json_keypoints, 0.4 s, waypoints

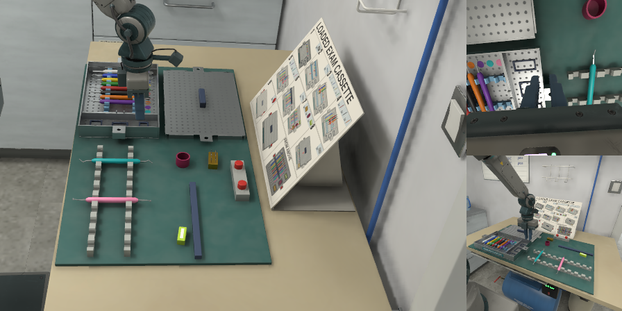R 513 31 91, 6 0 -100, -2 -100 0, 15. Base. Camera 492 -1229 949, 16 78 -61, 99 -12 10
{"arm": {"points": [505.7, 31.8, 210.3, 512.9, 49.2, 90.5, 512.2, 13.7, 90.6]}, "base": [0.0, 0.0, 0.000]}

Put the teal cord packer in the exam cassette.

{"arm": {"points": [468.2, -47.5, 208.7, 470.4, -28.3, 88.6, 469.7, -68.3, 88.8]}}
